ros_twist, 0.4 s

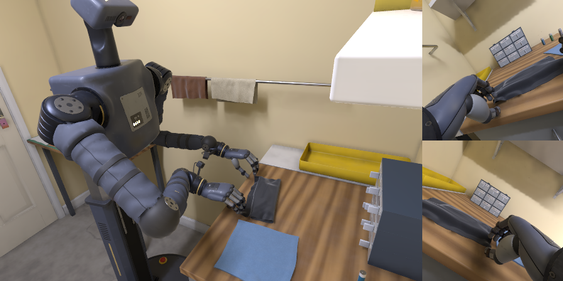R 434 17 166, 55 7 -83, 83 -10 54, 22, tips 15 28 125, 21 65 125, 4 65 125, -12 66 122, -27 68 109. L 441 228 166, 54 -14 -83, -84 -1 -54, 21, tips 15 -29 125, 21 -65 125, 4 -65 126, -13 -66 122, -28 -68 109. Base. Camera 608 -654 768, -32 84 -44, 95 31 -8

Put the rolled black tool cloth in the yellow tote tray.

right_twist: {linear: {x: -0.002, y: 0.001, z: 0.016}, angular: {x: 0.00, y: 0.00, z: 0.00}}
right_gripper: {position: 0.022}
right_thumb: {thumb_x: 0.000, thumb_y: 0.000, thumb_z: 0.000}
right_index: {index_x: 0.000, index_y: 0.000, index_z: 0.000}
right_middle: {middle_x: 0.000, middle_y: 0.000, middle_z: 0.000}
right_ring: {ring_x: 0.000, ring_y: 0.000, ring_z: 0.000}
right_little: {little_x: 0.000, little_y: 0.000, little_z: 0.000}
left_twist: {linear: {x: 0.000, y: 0.006, z: 0.036}, angular: {x: 0.00, y: 0.00, z: 0.00}}
left_gripper: {position: 0.022}
left_thumb: {thumb_x: 0.000, thumb_y: 0.000, thumb_z: 0.000}
left_index: {index_x: 0.000, index_y: 0.000, index_z: 0.000}
left_middle: {middle_x: 0.000, middle_y: 0.000, middle_z: 0.000}
left_ring: {ring_x: 0.000, ring_y: 0.000, ring_z: 0.000}
left_little: {little_x: 0.000, little_y: 0.000, little_z: 0.000}
cmd_vel: {linear: {x: 0.000, y: 0.000}, angular: {z: 0.000}}
